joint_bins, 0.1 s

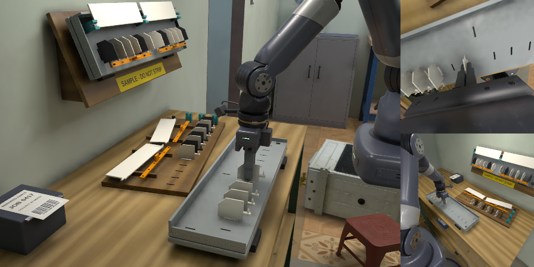R joints -39 46 89 0 45 39, 417 286 74, 0 -1 -100, -1 -100 1, 1. Torso joints 530. Base. Camera 265 1096 467, 30 -89 -34, -94 -33 2

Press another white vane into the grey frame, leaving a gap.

128 129 128 128 127 128 1 128 128 128 128
